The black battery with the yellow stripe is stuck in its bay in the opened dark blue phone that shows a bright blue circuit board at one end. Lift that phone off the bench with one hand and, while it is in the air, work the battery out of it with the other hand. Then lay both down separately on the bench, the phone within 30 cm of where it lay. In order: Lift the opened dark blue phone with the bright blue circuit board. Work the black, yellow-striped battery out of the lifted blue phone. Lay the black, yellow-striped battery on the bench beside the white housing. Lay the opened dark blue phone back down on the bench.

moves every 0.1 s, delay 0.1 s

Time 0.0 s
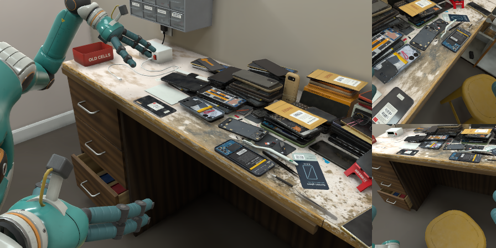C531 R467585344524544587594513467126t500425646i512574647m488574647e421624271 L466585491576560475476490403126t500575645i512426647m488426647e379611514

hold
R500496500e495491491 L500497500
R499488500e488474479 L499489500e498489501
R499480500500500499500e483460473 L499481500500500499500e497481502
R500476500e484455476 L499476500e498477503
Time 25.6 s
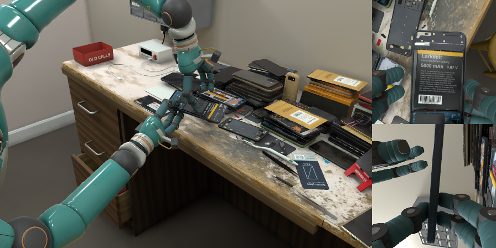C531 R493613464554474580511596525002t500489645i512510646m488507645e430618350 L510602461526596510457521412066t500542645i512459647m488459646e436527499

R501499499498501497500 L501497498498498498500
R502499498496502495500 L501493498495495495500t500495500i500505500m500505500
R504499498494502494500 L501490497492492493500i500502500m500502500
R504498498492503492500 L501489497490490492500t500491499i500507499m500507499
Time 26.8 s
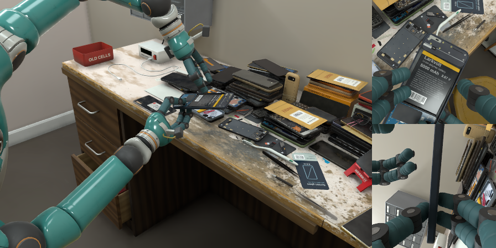C531 R498611461556481581543590492002t500489645i512510646m488507645e426621351 L511591459555582486497485401053t500535646i512466646m488466647e421543515

R505498497491503492500 L500493500485491495500
R505498497492503492500 L499494501485492495500
R505498498492503491500 L499494501485492495500e486519508
R505498498491504491500 L500495501484492496500
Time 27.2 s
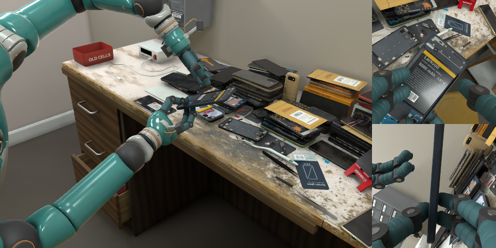C531 R500610460557484581552583480002t500489645i512510646m488507645e423623353 L512588459563575477506466406053t500536646i512466646m488466647e415553519

R505498497491504491500 L500496501484492497500
R504498498491503491500 L499496502483493497500
R505498498492503491500 L499496502483494497500
R505498498492503491500 L500496501482494498500
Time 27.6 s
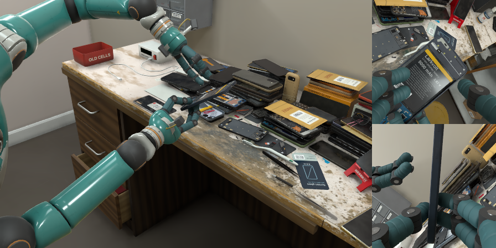C531 R503609459559487579562571465002t500489645i512510646m488507645e420623356 L511586460570563466515441421053t500536646i512466646m488466647e409562521

R505498497491503491500 L500496501482494498500
R505497497491504491500 L500497502482495498500
R504497498492504491500 L499497503482496499500e488518501
R504498498492503492500 L499498503482496500500
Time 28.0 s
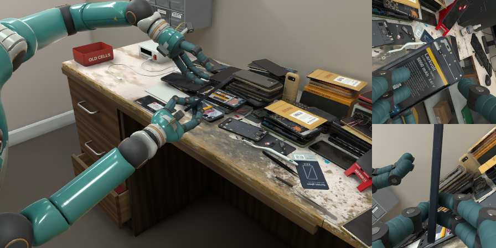C531 R505609458562489578568556454002t500489645i512510646m488507645e418623359 L511584461574550456519421441053t500536646i512466646m488466647e404571522

R505498497491503492500 L500498502482496500500
R505497498491503491500 L500497502482497499500
R505498498492503491500 L500498503482498500500
R505498498492503491500e503497500 L500499503482499501500
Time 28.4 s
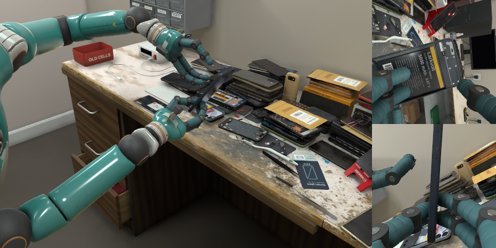C531 R507608457564491576572541444002t500489645i512510646m488507645e417623360 L511583462577537448521408466053t500536646i512466646m488466647e400580521

R505498498492503492500e503497500 L500499502482499500500
R504498498493503493500e502498500 L500499502486500500500
R502499498495502495500 L500499501490500500500
R501499499 L500500500495500501500
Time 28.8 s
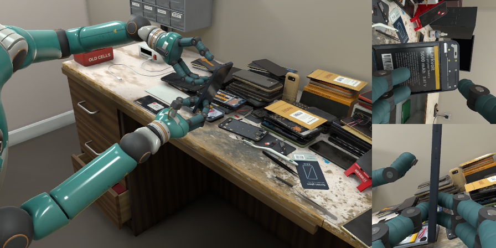C531 R509608456566492575573528438002t500489645i512510646m488507645e418622360 L512582462577526442521403485053t500536646i512466646m488466647e398589519

hold
hold
L500500500499500499500t500501500m500499500
L501502501498500499500i500499500
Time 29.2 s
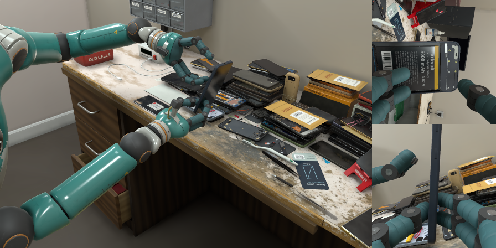C531 R509608456566492575574527438002t500489645i512510646m488507645e418622360 L512582462577525441521403487053t500536646i512466646m488466647e398590519

Rm500484492 L502504501497500498500
L503506501496501497500t500501500
L503507501495501497500
L502505500495500498500
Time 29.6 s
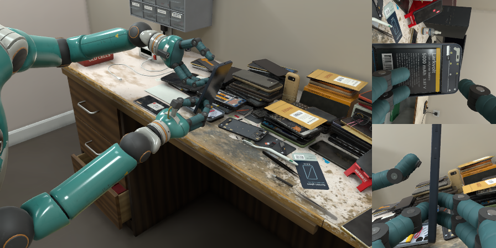C531 R509608456566492575574527438002t500490645i512510646m488508645e418622360 L513584463577518439518402494055t500537646i512465646m488465647e398596516

L502504500497500498500
L501502500498500499500
hold
L500500500500500500500
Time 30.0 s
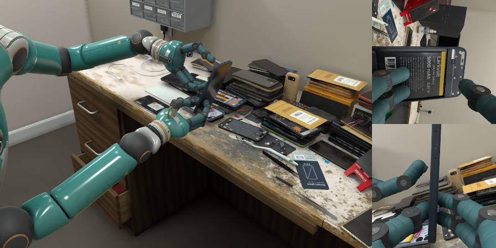C531 R509607456566492575574527438002t500490645i512510646m488508645e418622360 L513585463578515439516401497055t500537646i512465646m488465647e398599515

L500500500
hold
L501500499
L503501497
L504502497
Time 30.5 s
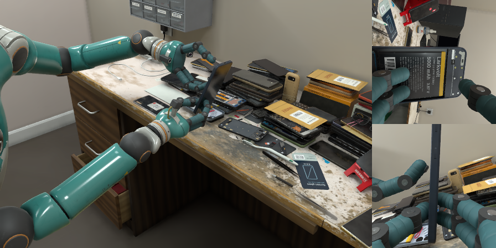C531 R509607456566492575574527438002t500490645i512510646m488508645e418622360 L514586462578515439516401497055t500537646i512465646m488465647e399599515

L503502497
L503502497
L499500500m500499500
hold
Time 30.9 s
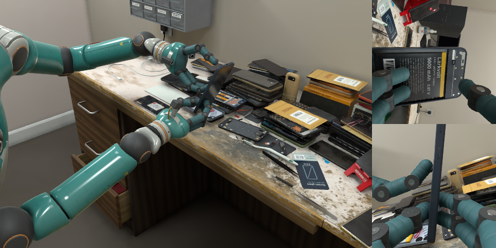C531 R509608456566492575573527438002t500490645i512510646m488507645e418622360 L515586462578515439516401497055t500537646i512465646m488465647e400599515

L499499501m500498500
hold
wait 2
R501500499499500498500 L499501500499500498500
R502500498497500495500 L498502500497500495500
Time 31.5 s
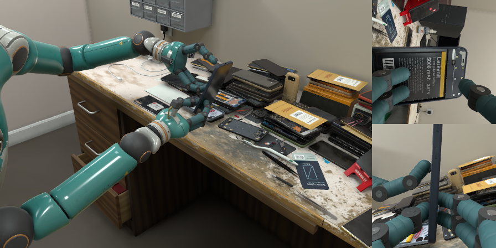C531 R509607456566492575574527438002t500490645i512510646m488507645e419622360 L514586462578514439516401497055t500537646i512465646m488464646e399600515

R503501497494499491500 L497502500494499492500
R504501496492499488500 L496503500492499489500
R505501495491499487500 L495503500491499486500
R505500495490499486500 L495504501490499486500
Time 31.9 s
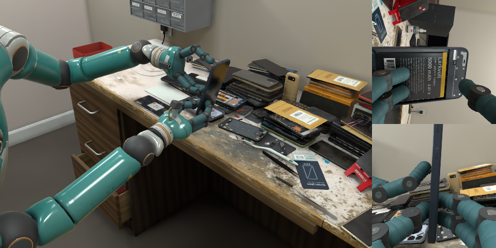C531 R511608454564490576577507437002t500490645i512510646m488507645e424621355 L512587463579495439499400508055t500537646i512465646m488464646e396617504

R506499494490499485500 L496505500490499486500m500500501
R506499494490499485500 L497506500490499486500
R506498495491499486500 L496505500490499485500
R505498496491499486500 L496506500491499486500m500499500
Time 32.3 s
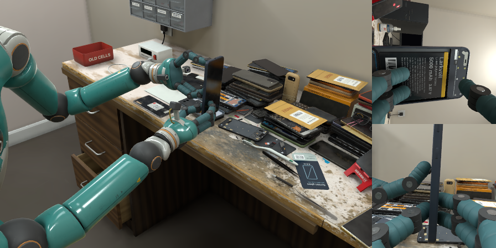C531 R513608452561488579577484438002t500490645i512510646m488507645e431618348 L511588464577472443481404521055t500537646i512465646m488465647e397634484

R503499497494499491500 L497505500494500491500
R501499499497500496500 L498503500497500496500m500498500
R500499500499500499500 L498502502
L498502502m500497500
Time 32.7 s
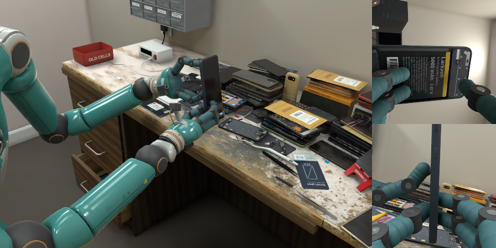C531 R514608451559487580575471440002t500490645i512509646m488508645e433617347 L509590464573459446469409528055t500537646i512465646m488465647e398639475

L499503501
L499503501m500499500
R500500500
L499501500m500501500
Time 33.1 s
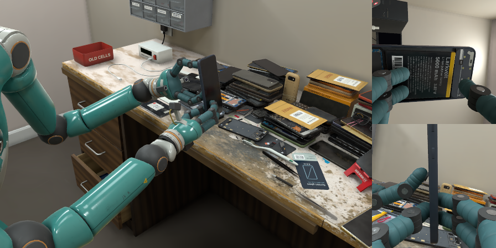C531 R514608451558487580575471441002t500490645i512509646m488508646e433617346 L508591464573459446470409527055t500537646i512465646m488464647e398639475

hold
L500500500
hold
hold
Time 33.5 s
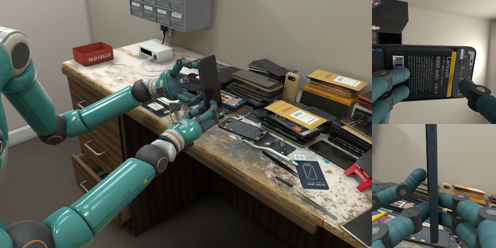C531 R514608451558487580575471441002t500490645i512509646m488508646e433617346 L508591464573459446470409527055t500537646i512465646m488464647e398639475

hold
L499500501500499499500
hold
L498501501499499499500
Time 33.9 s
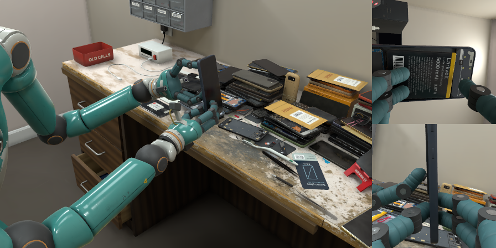C531 R514608451558487580575471441002t500490645i512509646m488508646e433617346 L508591465574459446469409527055t500537646i512465646m488464647e398639474

Rt500523487i500480490m500484493 L498501501499499499500
L499501501499498499500
L499500502499498499500
L499500502499499499500
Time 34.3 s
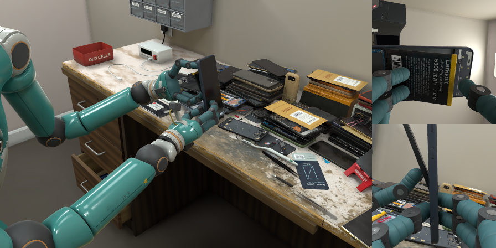C531 R514608451558487580575471441002t500490645i512509646m488509646e433617346 L507592465574457449467410528055t500537646i512465646m488464647e397640472

hold
hold
hold
R499500500502500501500 L499498500501500502500t500491500i500508500m500508500
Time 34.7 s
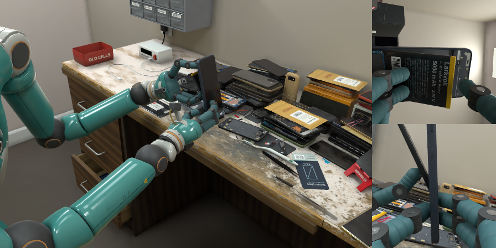C531 R514608451558487580575471440002t500490645i512509646m488509646e433617346 L507592466574457449467410528055t500536646i512465646m488464647e397640472

R498500501503500504500 L499496500503500505500t500497500i500501500m500502500
R497501502505500507500 L499494501507500509500t500489498i500508499m500509499
R496501503506500508500 L499492502510500513500t500480494i500516496m500516496
R496502503506500508500 L498491503511500515500t500474491i500521495m500522495
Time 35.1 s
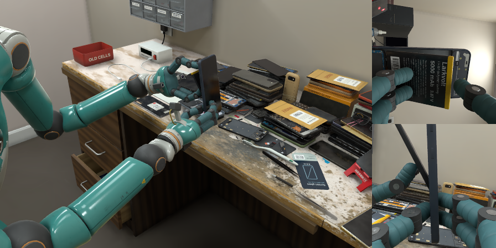C531 R513608452560487579577482439002t500490645i512509646m488509646e431618348 L507590466579471446479404519033t500524644i512474645m488473646e393633485

R496500503505500507500 L498491502511500515500t500478492i500519495m500519495
R496499502504500506500 L498492502511501515500t500489497i500510499m500511498
R496500502504500505500 L497493502511501516500t500496500i500502501m500504500
R497500502504500504500 L498494502511500516500t500502503i500498503m500499503
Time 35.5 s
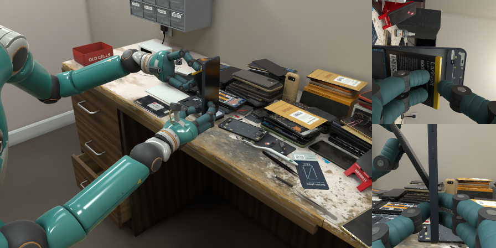C531 R512608453561488578578494438002t500490645i512509646m488509646e428620350 L506587467582500442502400503008t500512641i512487643m488487643e388611509

R498500502503500503500 L499496501511500515500t500504503i500497502m500496503
R499500501502500503500 L500498501511500516500i500498502m500498502
R499500500502500503500 L500500501511501516500t500512503i500491502m500491502e510450518
R499499501502500503500 L500500500510501515500t500512502m500492501
